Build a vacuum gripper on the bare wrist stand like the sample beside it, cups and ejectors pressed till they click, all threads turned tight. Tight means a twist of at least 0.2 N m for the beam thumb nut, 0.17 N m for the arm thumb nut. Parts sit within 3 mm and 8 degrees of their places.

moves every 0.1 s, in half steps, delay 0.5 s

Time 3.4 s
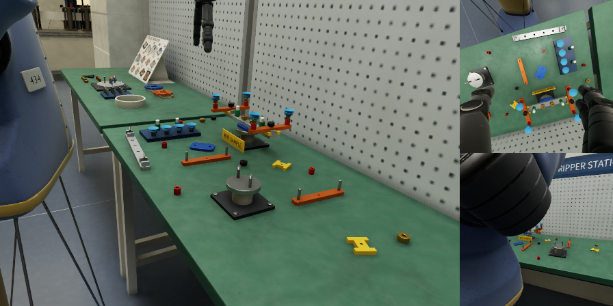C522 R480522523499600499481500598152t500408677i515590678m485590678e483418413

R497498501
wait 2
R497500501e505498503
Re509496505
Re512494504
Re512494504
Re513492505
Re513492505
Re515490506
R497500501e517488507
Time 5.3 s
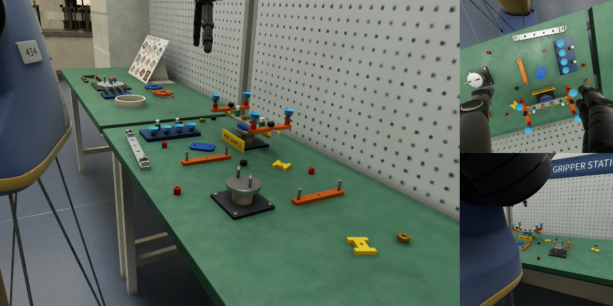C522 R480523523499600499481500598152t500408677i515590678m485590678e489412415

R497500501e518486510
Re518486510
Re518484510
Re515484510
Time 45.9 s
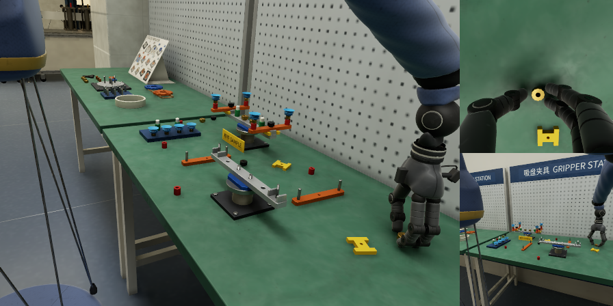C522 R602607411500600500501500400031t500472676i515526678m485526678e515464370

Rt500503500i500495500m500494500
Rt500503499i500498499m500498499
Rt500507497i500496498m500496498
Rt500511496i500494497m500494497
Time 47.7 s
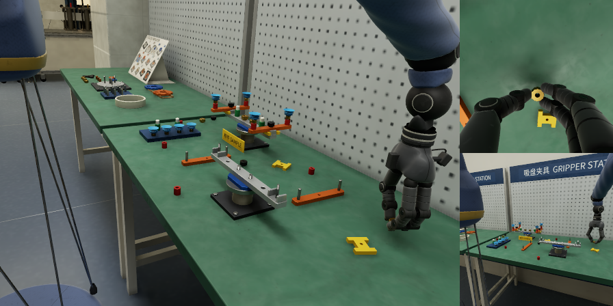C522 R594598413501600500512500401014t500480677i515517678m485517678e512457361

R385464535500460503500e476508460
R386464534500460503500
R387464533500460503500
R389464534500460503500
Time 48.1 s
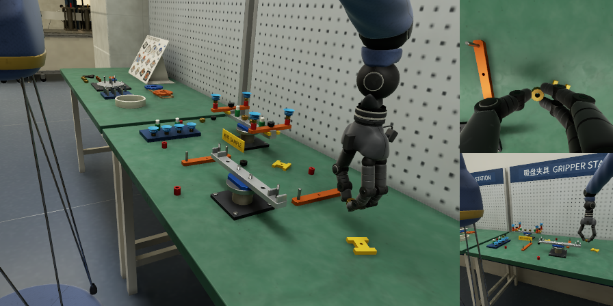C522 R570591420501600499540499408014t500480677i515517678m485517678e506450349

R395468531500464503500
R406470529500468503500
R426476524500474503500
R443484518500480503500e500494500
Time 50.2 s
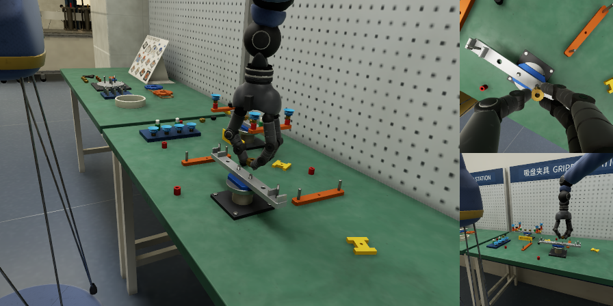C522 R516577435500600500588500453014t500480677i515517678m485517678e498448338

R497506500
Rt500508497i500494498m500493497
R497500503500508500500t500507498i500495499m500494498
R497500503500518500500t500508497
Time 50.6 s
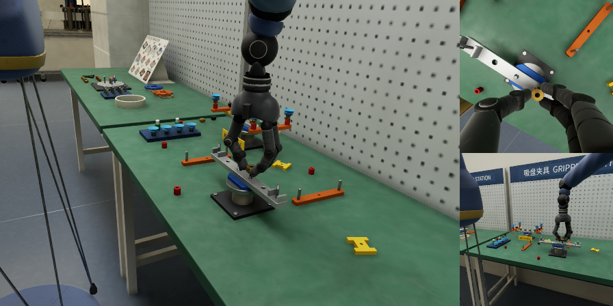C522 R516582436501600499588499453014t500480677i515517678m485517678e500451340

R499500501500538500500i500494498m500493497e503500506
R499500501500558500500t500509497i500493498m500492497
R499500501500576500500m500492497
R499500501500590500500
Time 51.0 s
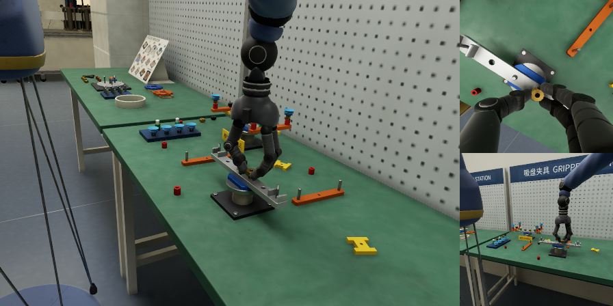C522 R516584435502600499588498453014t500480677i515517678m485517678e500451340

R499500501500596500500e500506500
R499500501501596499500
R499498501500596500500
R499498501500596500500e500504500
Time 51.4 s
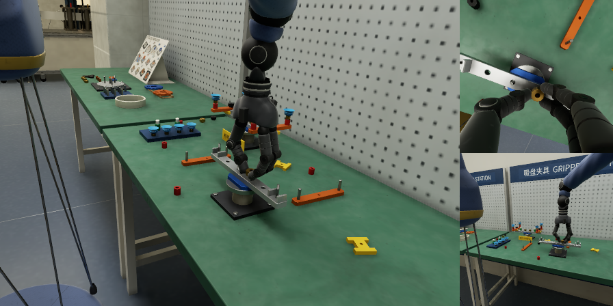C522 R516584436501600499572498431014t500480676i515517678m485517678e500451341

R499500501500596500500
R499500501500596500500
R497498500500596500500
R497500500500594500500
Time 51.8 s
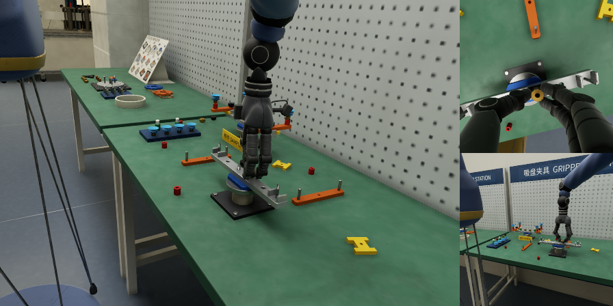C522 R516584436500600499511498401014t500480676i515517678m485517678e500453341

R497500500500594500500
R497498500500596500500
R497498500500596500500e497500494
R496498498501594499500
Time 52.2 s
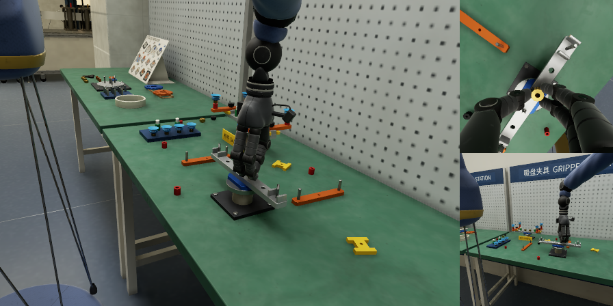C522 R517584436499600499443498418014t500480677i515517678m485517678e500454341

R494500500501594499500e495502491
R494498500500596500500
R496498501500596500500
R496500501501594501500
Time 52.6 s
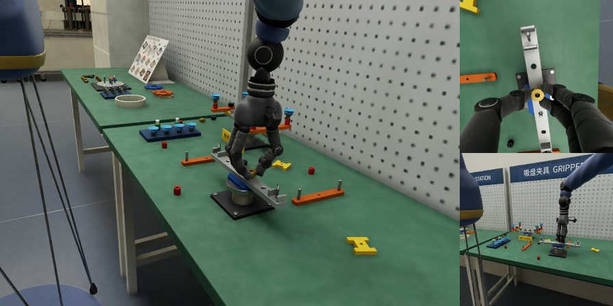C522 R517584436498600499403498476014t500480677i515517678m485516678e499457339

R496498501503594500500e492504488
R494498500501596499500
R494498500500594500500
R496498501500594500500
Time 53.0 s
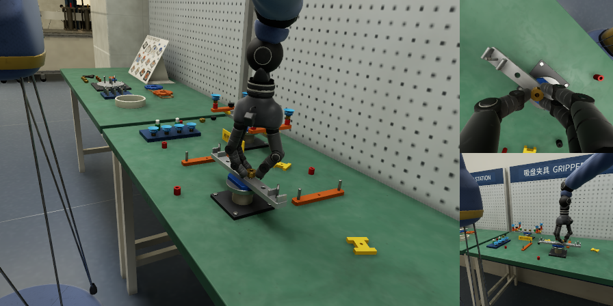C522 R517584435499600500411499546014t500480677i515516678m485516678e498456338

R496498501500596500500e497506497
R494498503501594499500
R494498503501592499500e497504497
R494498503501592499500
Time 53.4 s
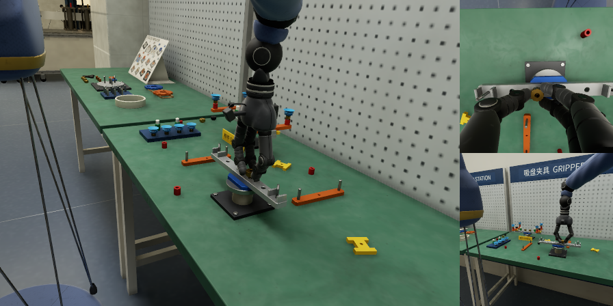C522 R517584435500600502464498593014t500480677i515516678m485516678e497458336

R494498503501592501500
R496498501501592501500e499502499
R497498503500588500500
R496498504499576499500
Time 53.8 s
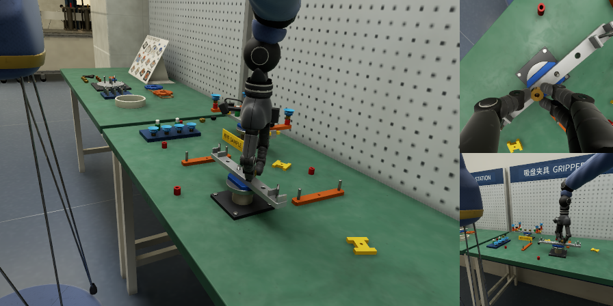C522 R517585435501600501534498594014t500480677i515516678m485516678e497459336

R497498503501558499500
R497498503501532499500
hold
hold
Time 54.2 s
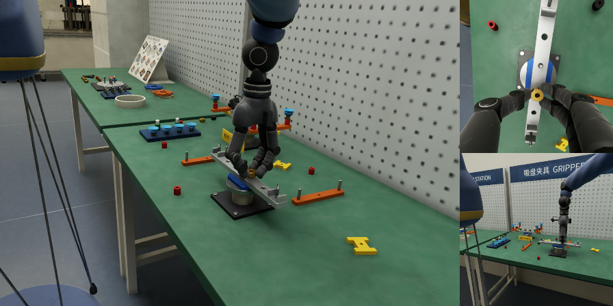C522 R516585435501600501587499550014t500480677i515516678m485516678e497460336

R499498501500496503500t500508497i500495498m500495498
R499498501498492504500t500503499i500498499m500498499
R499496501499478501500t500499500i500501500m500501500
R499494501500460500500t500498500i500502500m500502500e499494499
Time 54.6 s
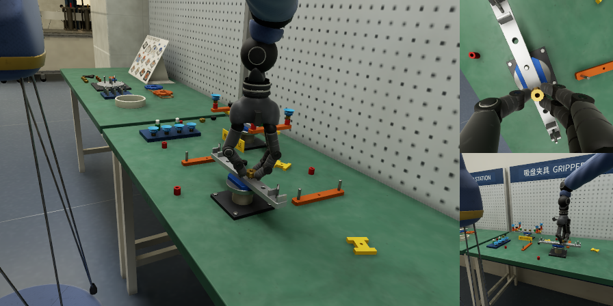C522 R516585435502600500600498508014t500480677i515516678m485516678e497461336

R497492500500436500500t500497500i500503500m500503500
R497488500500414500500t500496500i500504500m500504500
R497488500500406500500t500496499i500505500m500505500e497492497
R499492499500404500500t500498500e497490497
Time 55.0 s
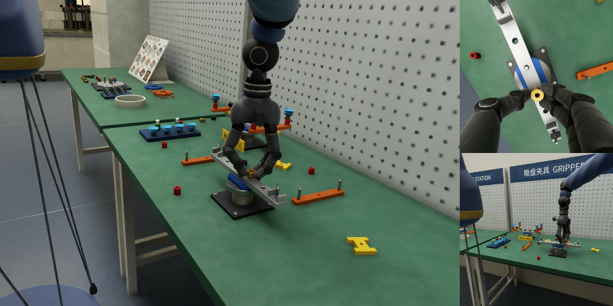C522 R516585435500600500600500510014t500480677i515517678m485517678e497461337

R500494500499404499500e499496499
R500496500497406500500
R499496501499406501500t500501500m500501500
R499496501500404500500e499494499
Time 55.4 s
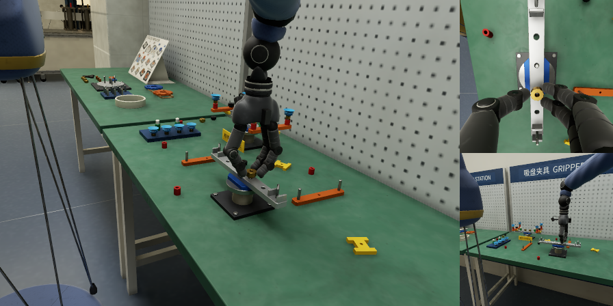C522 R516584435500600500585500553021t500476677i515520678m485520678e497460336

R497496500500404500500
R499496501499404499500
R499498501499406499500e501496501
R497496503500406500500
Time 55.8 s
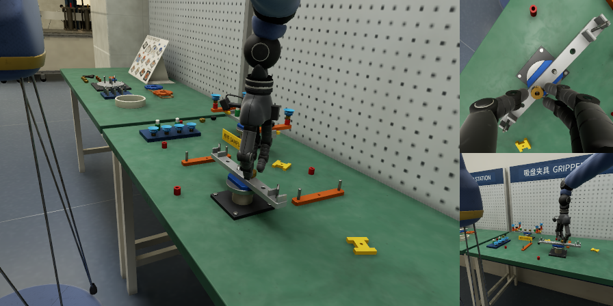C522 R517583435500600500528500596027t500474677i515524678m485523678e497458337

R498496504500404500500
R497498503500404500500e501496501
R499496501499404499500
R497496503499404499500
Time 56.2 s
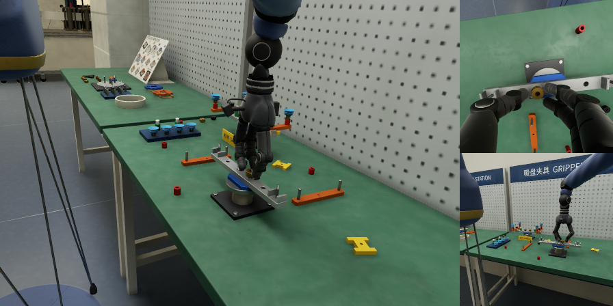C522 R517583435500600500457500590027t500474677i515524678m485524678e498457337

R496498501500406500500e501496504
R497496503500406500500
R497496503500404500500
R496498501500404500500
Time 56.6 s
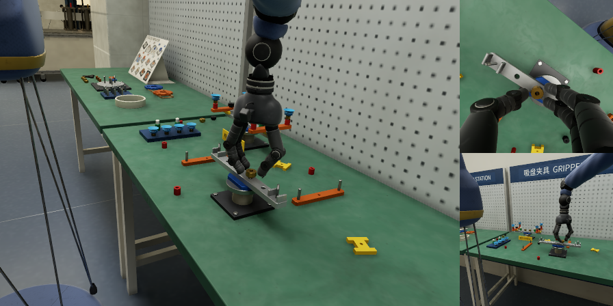C522 R517583435500600500408500539027t500475677i515524678m485524678e498456338

R496496501500404500500e499496499
R496496501499404499500
R496496501499406499500
R496496501500406500500e499494499
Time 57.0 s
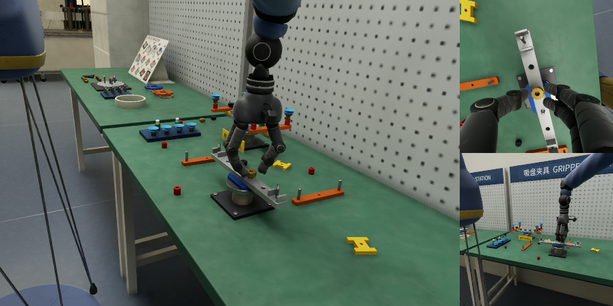C522 R517582436500600500405500469027t500475677i515524678m485524678e499455338

R496496501500404500500
R496498501500404500500
R496500498500406500500e500496503
R496502498499406499500
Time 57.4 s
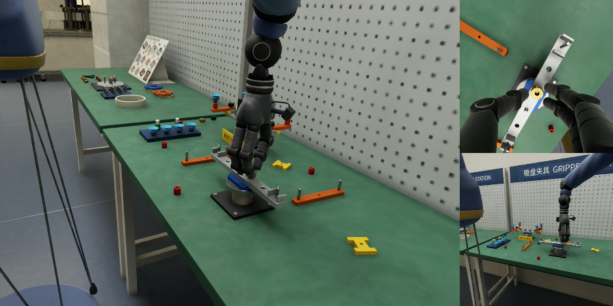C522 R517583436500600500450500413027t500475677i515524678m485524678e499454339

R496502501499404499500
R497504500500408500500
R497502500500424500500e499496499
R497502500500444500500
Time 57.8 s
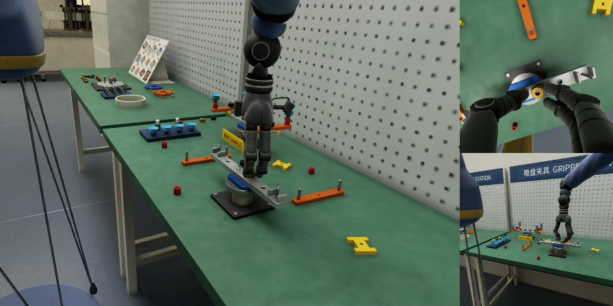C522 R516582436500600500521500402027t500475677i515524678m485524678e499453339

R497500500500470500500
hold
hold
Rt500501500i500499500
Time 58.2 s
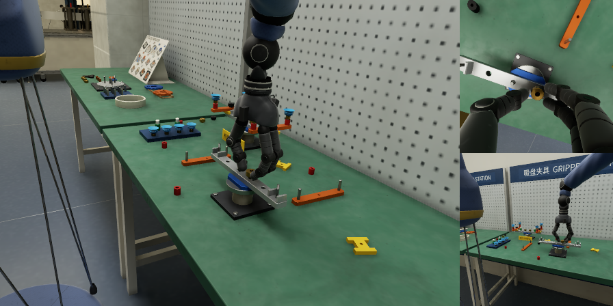C522 R516584435500600500579500439027t500475677i515524678m485524678e499452339

R496496501t500506500i500495500m500496500
hold
Rt500506500i500495500m500496500
Rt500501500i500495500m500496500
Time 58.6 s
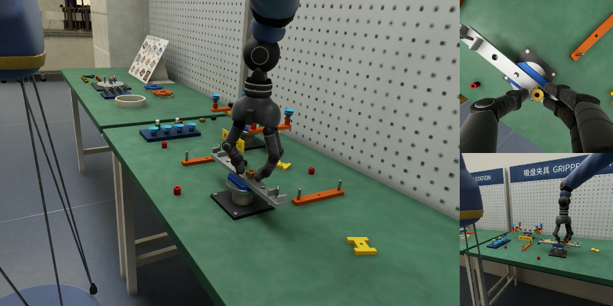C522 R516584435500600500593500462027t500475677i515524678m485524678e499451340

R497498500499502499500i500499499m500496500
R497498500499506499500i500500499m500496500
R497498503500510500500m500496500
R497496503500518500500t500503499i500499500m500500499
R497496503500538500500t500509497i500493498m500495498
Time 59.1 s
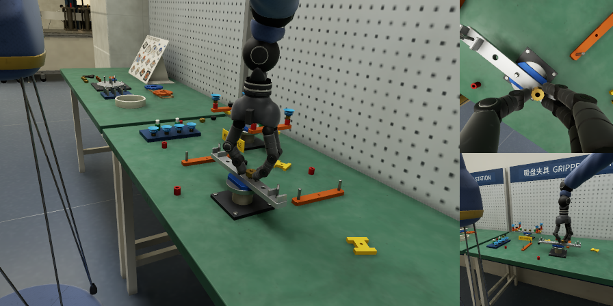C522 R516584435500600500592500462018t500479677i515520678m485520678e499451340

R497498503500558500500t500515494i500489496m500490496
R499496501500574500500t500515494i500489496m500488496e499504499
R499496501500586500500t500516493i500488496m500488495
R500496503501592499500t500518492i500487495m500487495
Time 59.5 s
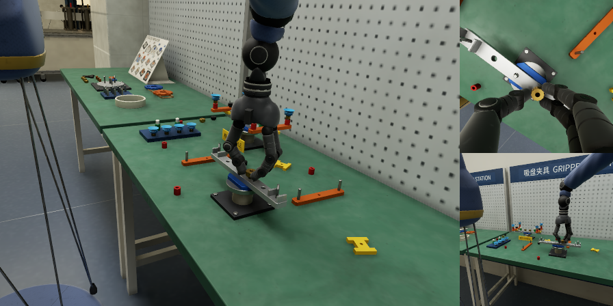C522 R516584435500600500591500458017t500479677i515520678m485517678e500452340

R500496503501594499500t500519492i500486495e497504497
R499496501500594500500
R500496500500594500500
R500496500500594500500
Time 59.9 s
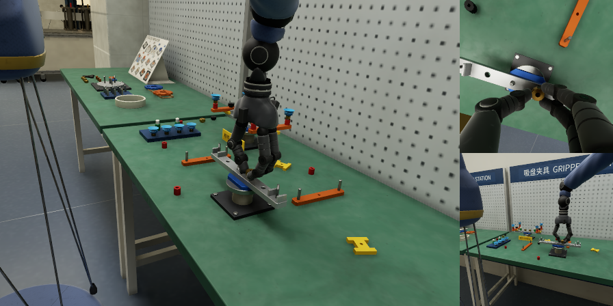C522 R516584436500600500567500425013t500481676i515518677m485516677e500452340

R500496500501594499500e494506494
R499496499501594499500
R499496499500596500500
R499496499500598500500e499506499
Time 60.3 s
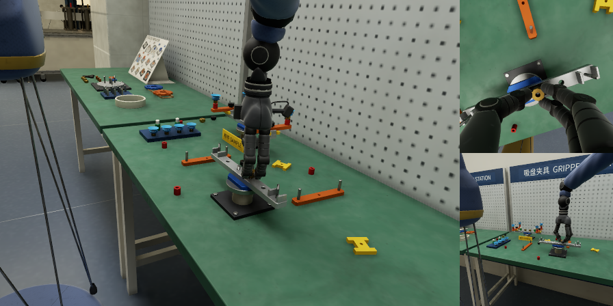C522 R516585436500600500503500400012t500482676i515517677m485515677e500453340

R499496499500598500500
R497496497500596500500
R497496497500594500500e497506494
R497496497499594499500
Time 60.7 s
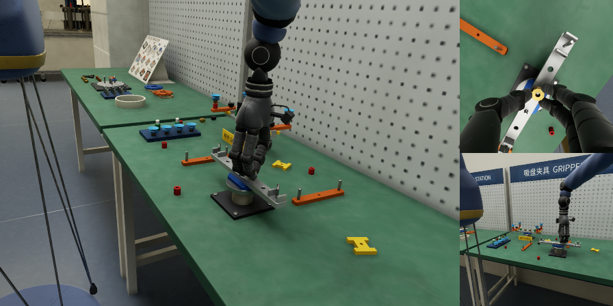C522 R517585436500600500437500423012t500481676i515517677m485515677e499455339

R496496498499594499500
R496496498500592500500e496506493
R494496497501592499500
R494496497501594499500e494504494
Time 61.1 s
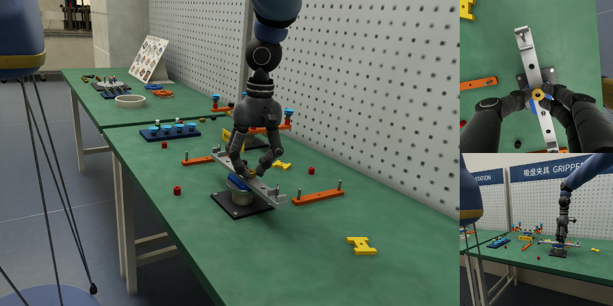C522 R517585436500600500401500486012t500481676i515517677m485515677e499456338

R493496498500594500500
R494496500500592500500
R494496500500592500500e497504494
R494496500500594500500
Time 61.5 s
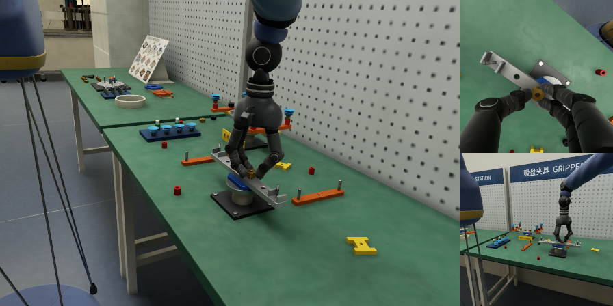C522 R517585435500600500415500553012t500482676i515517677m485515677e498457338

R493496501500594500500
R493496501500592500500e497502494
R493496501501592499500
R494496503500594500500
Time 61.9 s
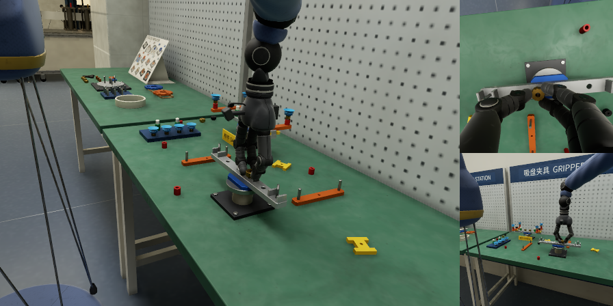C522 R517585435500600500471500596012t500482676i515517677m485515677e498459337

R494496503500594500500
R496496504500592500500e499500496
R496496504501588499500
R497496503500574500500
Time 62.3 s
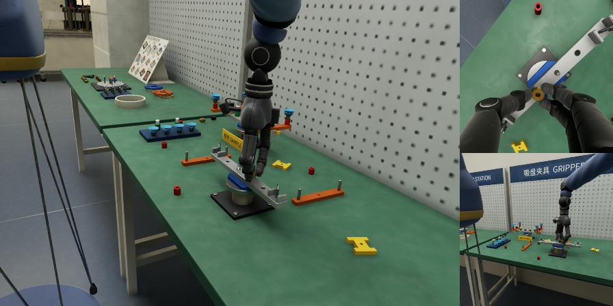C522 R517585434500600500540500592012t500482676i515518678m485515677e497459337

R497496503500554500500
R497496503500528500500
hold
hold
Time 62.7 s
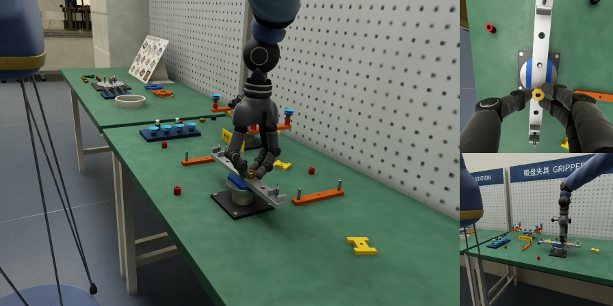C522 R516585435500600500590500544012t500482676i515518678m485515677e497460337

R499496501500496500500t500516493i500487495m500488495
R499496501500492500500t500507497i500494498m500495498
R499494501500480500500t500499500i500501500m500501500
R499492501500462500500t500499500i500502500m500502500
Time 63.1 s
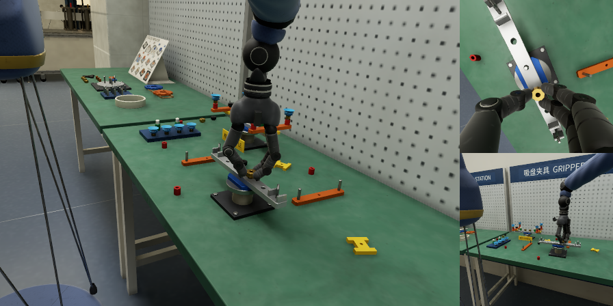C522 R516585435500600500600500504012t500482676i515517678m485515677e497461337

R497490500500436500500t500498500i500503500m500503500e499490499
R497488500499414499500t500497500i500504500m500503500e499486496
R499488501499406499500t500496499i500505500m500506500e497494494
R499492501500404500500i500503500e497496497
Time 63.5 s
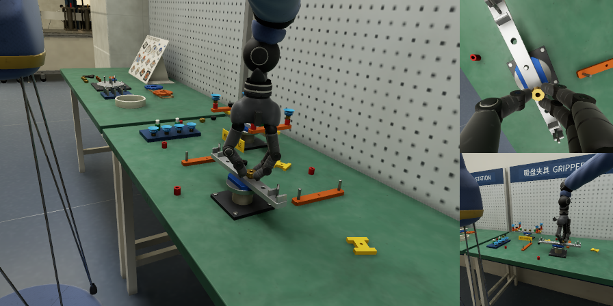C522 R516585435500600500600500506013t500481676i515518678m485515677e497461337

R500494500499404501500t500498500
R500496500499404501500
R499498501500404500500
R499496501500404500500e499492496
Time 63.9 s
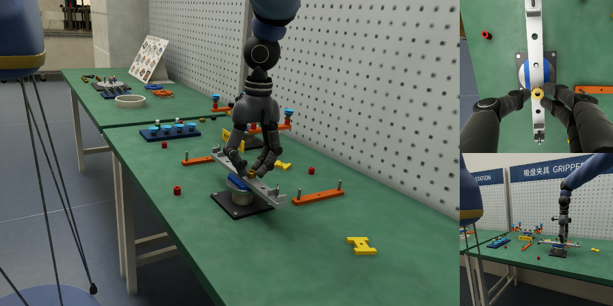C522 R516583435500600500587500550020t500478677i515521678m485519678e497459337

R497496500499404499500
R499496501499404499500
R499498501500404500500
R499498501500404500500e500496503
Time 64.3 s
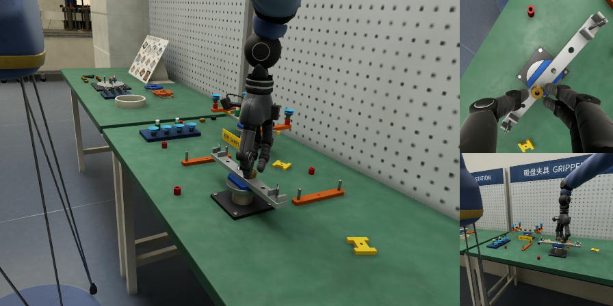C522 R517583435500600500532500595027t500474676i515524678m485524678e497459337

R497498503500404500500
R498496504499404499500
R497496503499404499500e503494503
R497496503499404501500
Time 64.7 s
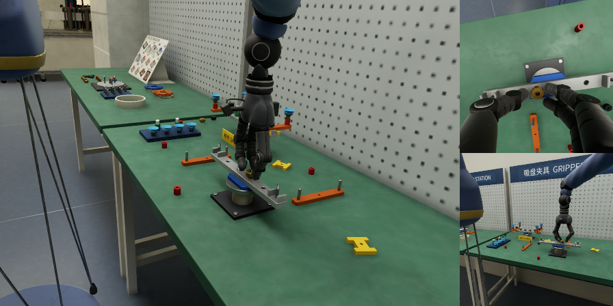C522 R517583435500600500460500592027t500474677i515524678m485524678e498458337

R497496503499404501500
R496498501500404500500
R496498501500404500500e499494499
R496496501500404500500
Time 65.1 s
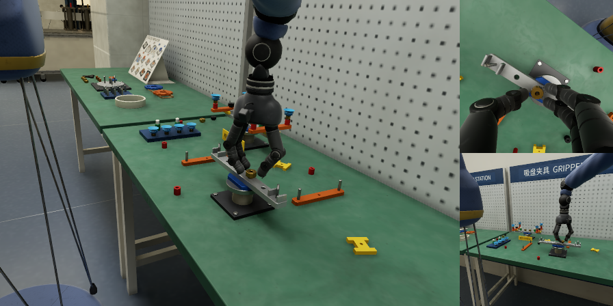C522 R517583435500600500409500541027t500474677i515524678m485524678e498457337

R497494503500404500500
R496498501500406500500e499496499
R496498501499404499500
R496496501499404499500
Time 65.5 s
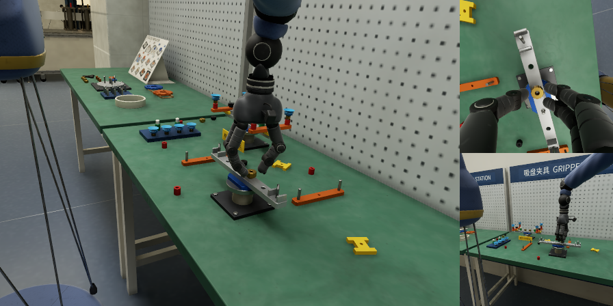C522 R517583436500600500405500470027t500474677i515524678m485524678e498456338

R496496501500404500500e499494499
R497498500500404500500
R497498500500404500500
R494502500500406500500e499496499
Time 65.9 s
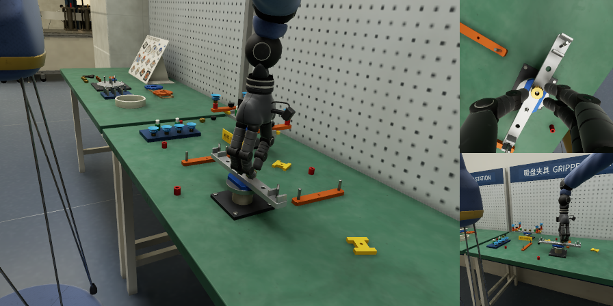C522 R517583436499600500449500414027t500474677i515524678m485524678e499454339

R496504498500408500500
R497504500500410500500
R497504500500422500500
R497502500499442499500
